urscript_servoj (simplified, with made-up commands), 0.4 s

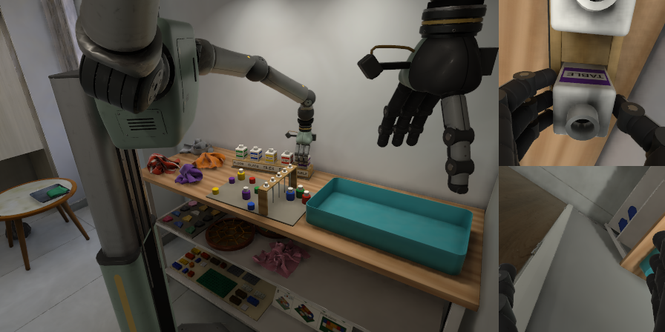R joints -26 141 25 98 -70 42 40, 516 -383 511, 0 0 -100, 0 100 0, 126, tips 0 -75 145, 23 74 147, 0 74 147, -23 74 147. L joints 76 50 -121 41 -53 23 -24, 535 601 91, 0 0 -100, 44 90 0, 50, tips 0 35 145, 23 -32 147, 0 -33 147, -23 -33 147. Torso joints 924. Base. Camera 289 -753 670, -2 91 -41, 100 0 -5
right: servoj([-0.4596, 2.4585, 0.4448, 1.7169, -1.2178, 0.7268, 0.6923])
right: rq_move(0)
right: set_thumb([0.000, -0.075, 0.145])
right: set_index([0.023, 0.074, 0.147])
right: set_middle([0.000, 0.074, 0.147])
right: set_ring([-0.023, 0.074, 0.147])
left: servoj([1.3212, 0.8672, -2.1147, 0.7205, -0.9189, 0.4065, -0.4142])
left: rq_move(154)
left: set_thumb([0.000, 0.035, 0.145])
left: set_index([0.023, -0.032, 0.147])
left: set_middle([0.000, -0.033, 0.147])
left: set_ring([-0.023, -0.033, 0.147])
set_torso([0.924])
set_base([0.000, 0.000, 0.0000])

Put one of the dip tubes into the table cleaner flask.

left: servoj([1.3254, 0.8688, -2.1153, 0.7224, -0.9223, 0.4063, -0.4155])
left: rq_move(137)
left: set_thumb([0.000, 0.038, 0.145])
left: set_index([0.023, -0.038, 0.147])
left: set_middle([0.000, -0.037, 0.147])
left: set_ring([-0.023, -0.037, 0.147])
set_base([0.000, 0.000, -0.0003])
